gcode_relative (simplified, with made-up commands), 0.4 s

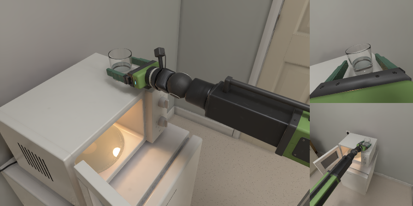R -40 -930 1165, -19 -97 -16, -98 19 -1, 99. Camera 518 -444 1602, -65 -41 -64, -54 84 0

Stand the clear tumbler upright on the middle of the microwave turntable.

G91 G1 X-3.3 Y-17.3 Z0.4 A0.2 B0.4 C0.0 S96.0
